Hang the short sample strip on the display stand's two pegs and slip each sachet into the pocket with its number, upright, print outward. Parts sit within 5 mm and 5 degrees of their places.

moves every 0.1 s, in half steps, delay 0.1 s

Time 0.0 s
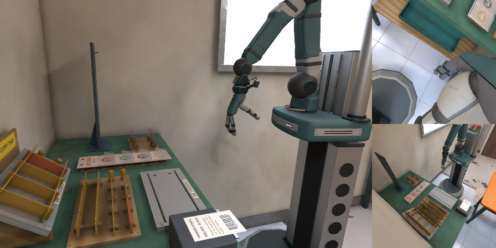C514 R562564499557582506418557492096t515488623i521606624m504606625e613437507

hold
B500500503
B500500512
B500500525
B500500537
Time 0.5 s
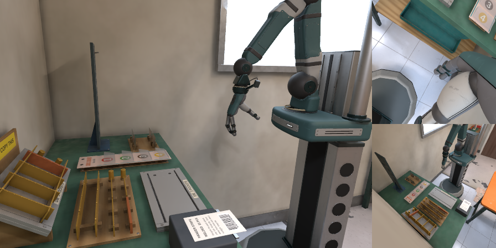C514 R562564497557582507419557490096t515488623i521606624m504606625e613437507

B500500548
B500500557
B500500566
B500500572
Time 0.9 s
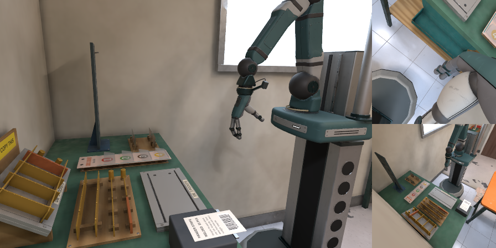C514 R565564486555582515421557478096t515488623i521606624m504606625e613437504

B500500576
B500500578
B500500579
B500500578
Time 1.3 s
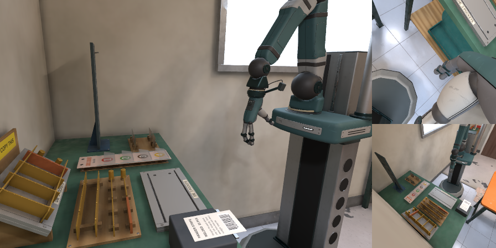C514 R572564471550582527428557461096t515488623i521606624m504606625e615437499

B500500574
B500500569
B500500561
B500500552
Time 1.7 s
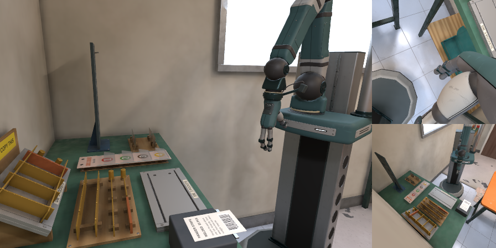C514 R582564458543582537438557446096t515488623i521606624m504606625e618437495

B500500542
B500500531
B500500518
B501500507
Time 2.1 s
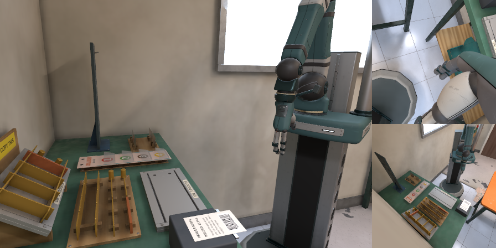C514 R588564452539582542444557440096t515488623i521606624m504606625e620437493

B507500505
B518500511
B530500519
B541501527
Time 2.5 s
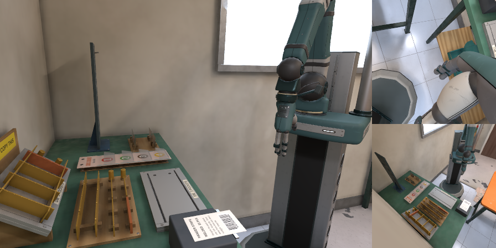C514 R587564448538582543446557438096t515488623i521606624m504606625e618437490

B549501534
B557502538
B562502541
B566503543
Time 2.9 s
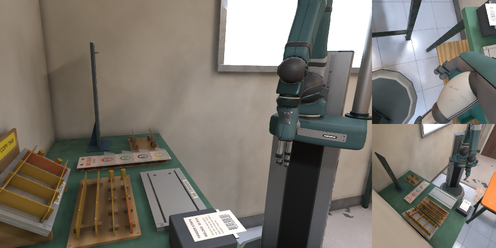C514 R579564426533582547453557433096t515488623i521606624m504606625e607437473

B568503544
B568503544
B564503542
B559502539
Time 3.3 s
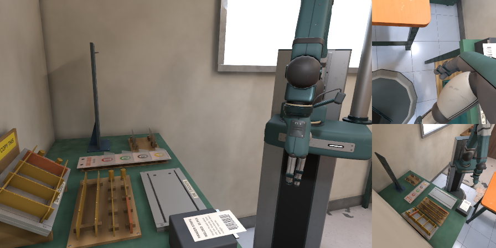C514 R573564400527582550461557428096t515488623i521606624m504606625e595437447

B553502533
B545501529
B535501523
B524501516
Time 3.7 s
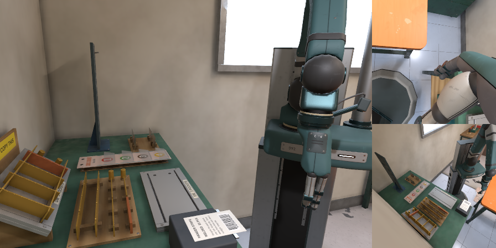C514 R570564374522582553469557424096t515488623i521606624m504606625e587437425

B512500508
hold
hold
hold
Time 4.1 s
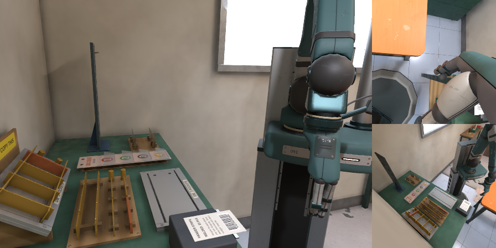C514 R570564370520582554471557423096t515488623i521606624m504606625e585437419

hold
hold
Ri499500500m500491500
Ri497500500m500470494
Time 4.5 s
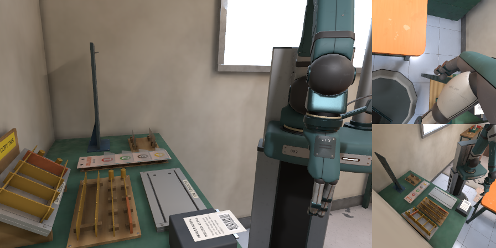C514 R570564370520582553471557423096t515488623i521606624m504606625e585437419

Ri495500500m501447474
Ri495500500m502449453
Rm502470457
Rm501490475
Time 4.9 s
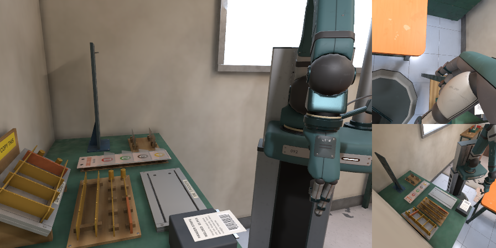C514 R571564370520582553471557423073t515488623i516605624m505548590e585437419

Rm501499492
Rm500499497
Rm500500499
R487502495497508501500
R468504484494518503500
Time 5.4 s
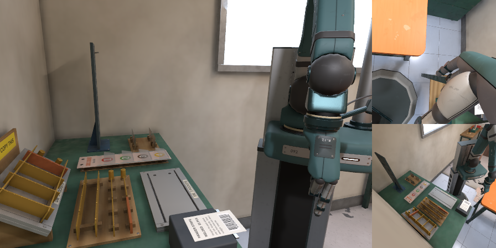C514 R571564370520582554471557423072t515488623i515605624m506544574e585437419

R445506475489530503500
R428506472488540505500
R407506473484548507500
R388508478481554510500
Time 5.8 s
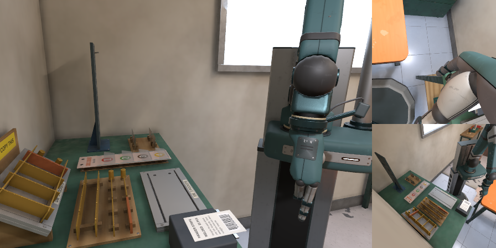C514 R561565365529586543454552428072t515488623i515605624m506544575e582438416

R373508488478558510500
R361508500478560510500
R356506513480560511500
R352504527479560513500
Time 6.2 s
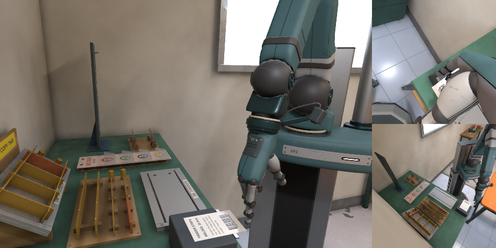C514 R536567360536592517425539447072t515488623i515605624m506544575e574439411

R354504544479558516500
R357504558479556516500
R361502567480556514500
R369502578482554515500
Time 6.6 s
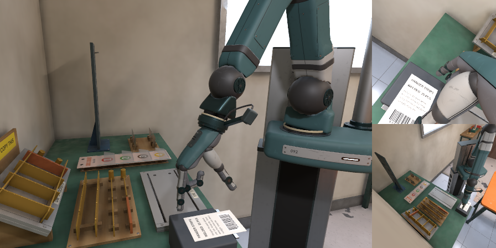C514 R510568364530595492407528475072t515488623i515605624m506544575e564442411

R375500591484552516500
R381498602483550518500
R390498609483550518500
R399500617484548516500
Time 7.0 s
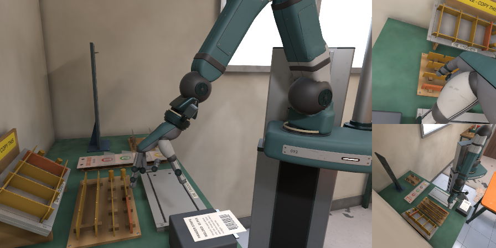C514 R480568382511594468402516514072t515488623i515605624m506544575e554445415

R408498622485546517500
R417496630487546518500
R426496635487544518500
R436496638487544518500
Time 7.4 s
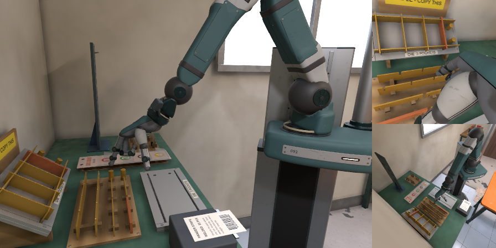C514 R460567405487590458411509545072t515488623i515605624m506544575e545448422

R445496642489542519500
R455496645489542519500
R464496648489542519500
R474496652491540520500
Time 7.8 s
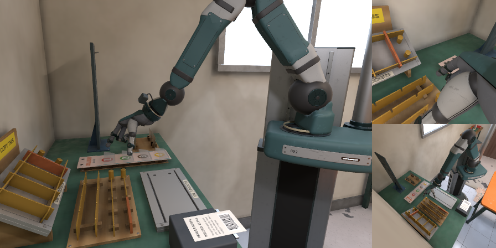C514 R448566429466584457426504567072t515488623i515605624m506544575e540452432

R482498649492538521500
R492502646493536519500
R499514636493534517500
R505528626493530517500
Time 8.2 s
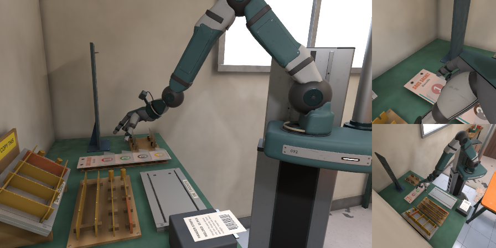C514 R441566463442573465449501586072t515488623i515605624m506544575e536456443

R508548602496524514500
R510564575498518511500
R509566544499510506500
R507556520
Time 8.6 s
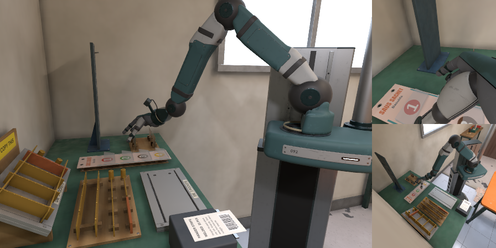C514 R442575483430566474465500594072t515488623i515605624m506544575e530466453

R505536507
hold
hold
R502500501
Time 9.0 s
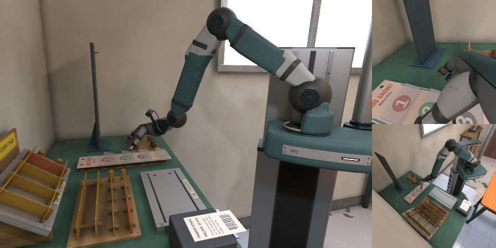C514 R442583486429565475467500594072t515488623i515605624m506544575e526472456

hold
R500500500500500500500
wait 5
R500520500
R498538499
R498544499
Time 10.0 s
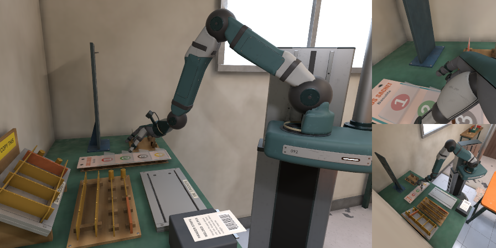C514 R443586486429565475467500594072t515488623i515605624m506544575e525473457

R500540500
R500534500
R500530500
R502518501
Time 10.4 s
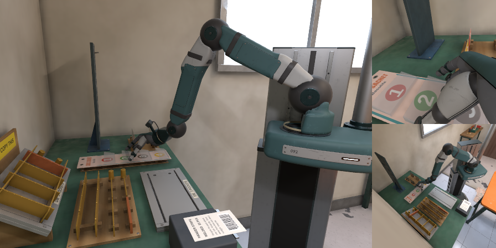C514 R442594486429565475467500594072t515488623i515605624m506544575e521479459

hold
hold
hold
hold
Rt500508502i500490502
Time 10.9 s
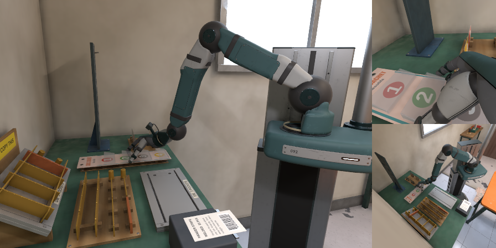C514 R442595486429565475467500594072t515488623i515605624m506544575e521481459

Rt500512502
Rt500508501i500491501
Rt500501500i500498500
Rt500505502i500492502m500500498
